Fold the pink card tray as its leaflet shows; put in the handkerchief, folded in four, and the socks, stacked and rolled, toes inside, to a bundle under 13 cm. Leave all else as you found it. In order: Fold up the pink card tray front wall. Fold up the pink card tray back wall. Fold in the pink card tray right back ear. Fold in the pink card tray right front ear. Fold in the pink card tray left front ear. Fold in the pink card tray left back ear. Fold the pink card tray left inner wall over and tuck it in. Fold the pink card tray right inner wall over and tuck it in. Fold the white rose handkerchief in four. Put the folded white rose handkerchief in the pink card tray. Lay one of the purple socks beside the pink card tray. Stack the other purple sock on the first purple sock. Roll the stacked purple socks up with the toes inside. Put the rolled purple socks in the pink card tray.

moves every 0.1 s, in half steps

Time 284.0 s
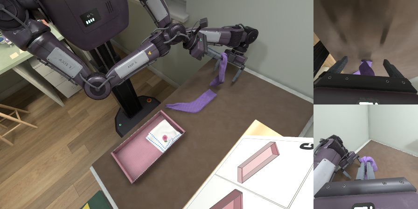C557 R551615379583554490488500401006e427600340 L571666395463587467566500425109e502604416

hold
hold
hold
hold
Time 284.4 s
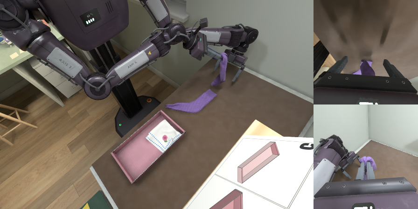C557 R551615379583554490488500401006e427600340 L571666395463587467566500425109e502604416

hold
hold
hold
hold
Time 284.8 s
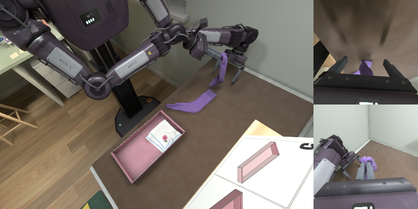C557 R551615379583554490488500401006e427600340 L571666395463587467566500425109e502604416

hold
hold
hold
hold
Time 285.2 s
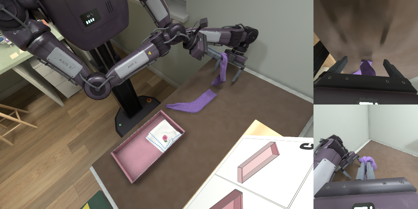C557 R551615379583554490488500401006e427600340 L571666395463587467566500425109e502604416

hold
hold
hold
hold
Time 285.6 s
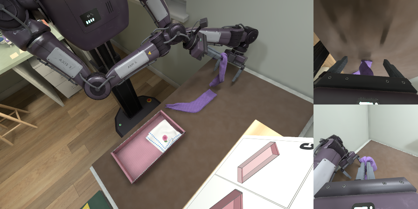C557 R551615379583554490488500401006e427600340 L571666395463587467566500425109e502604416

hold
hold
hold
hold
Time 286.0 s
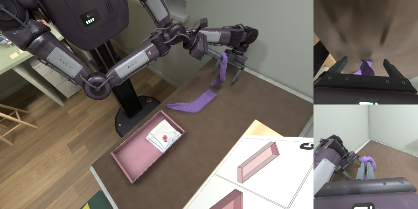C557 R551615379583554490488500401006e427600340 L571666395463587467566500425109e502604416

hold
hold
hold
hold
